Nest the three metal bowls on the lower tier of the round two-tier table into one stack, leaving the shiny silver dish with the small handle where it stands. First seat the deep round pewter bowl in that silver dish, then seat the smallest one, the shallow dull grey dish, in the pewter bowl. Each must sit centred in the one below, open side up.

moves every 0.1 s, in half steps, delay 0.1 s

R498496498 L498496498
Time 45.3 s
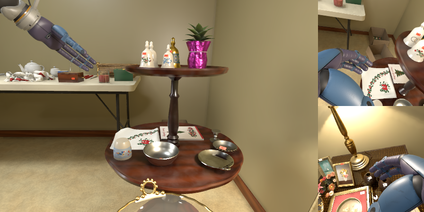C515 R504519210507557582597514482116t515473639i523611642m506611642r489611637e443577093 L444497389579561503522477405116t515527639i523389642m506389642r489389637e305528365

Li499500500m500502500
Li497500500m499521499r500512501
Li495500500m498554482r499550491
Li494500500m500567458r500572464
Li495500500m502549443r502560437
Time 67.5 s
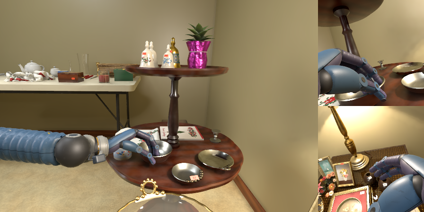C515 R504519210507557582597515482116t515473639i523611642m506611642r489611637e443577093 L494573378577562512460562432016t515473645i524442642m506442642r489444637e321547362

Li499499500m500498500
hold
Li500501500
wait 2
L496496500500492500500t500498500i500502500m500502500r500501500e506502501
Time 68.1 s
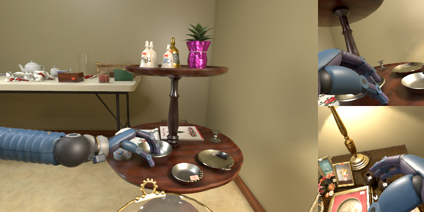C515 R504519210507557582597514482116t515473639i523611642m506611642r489611637e443577093 L494573378577562512460562433026t515479645i523439642m506438642r489438637e321547362

L492498499502484502500t500497500m500501500e509512495
L490500499502480502500t500490500i499505498m500502499e510524487
L490504499502480500500t499500500i501500500m499500500e512532481
L490502501502478500500t500502500i500499501m500501501
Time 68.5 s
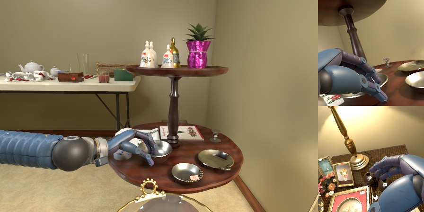C515 R504519210507557582597515482116t515473639i523611642m506611642r489611637e443577093 L493573378575563520467562429017t515473645i522442641m506440641r489439637e322549361

L490500499504478502500
L492500499504480502500m500501500
L494500499502484500500t500499500i500502500m500502500r500501500
L496500500500490500500t500496500i500506500m500505500r500505500
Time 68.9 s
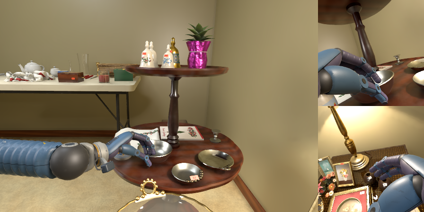C515 R504519210507557582597515482116t515473639i523611642m506611642r489611637e443577093 L491574379570563532477563426021t515476645i523440643m506441642r489439637e325556357

L496500500m500505500
L498500498t500496500i500506500m500506500r500505500
L498502498t500497499i500506499m500506499r500505500
Lt500497499i500506499m500506499r500505500
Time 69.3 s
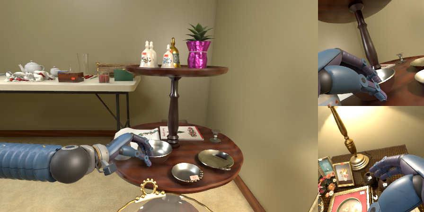C515 R504519210507557582597514482116t515473639i523611642m506611642r489611637e443577093 L490575379569563534479563425010t515472645i523447643m506447643r489445637e325559355

L498500500t500496500i500501500m500505500r500505500
Lt500495500i500499500m500504501r500499500
Lt500493500i499504498m500500499r500501499
Lt500486499i498510496m500502497r500503499
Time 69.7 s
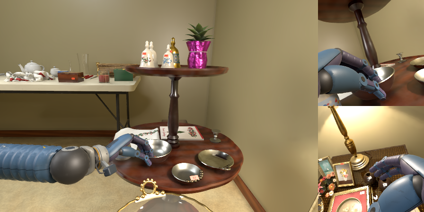C515 R504519210507557582597514482116t515473639i523611642m506611642r489611637e443577093 L490576379569563534479563425004t515469644i523448643m506452643r489447638e325559354

Lt501480498i498513494m499505496r500504498
Lt501484499i498510496m500504498
L500488498t501483498i498510496e505496507
L500472498t501482498e505490513
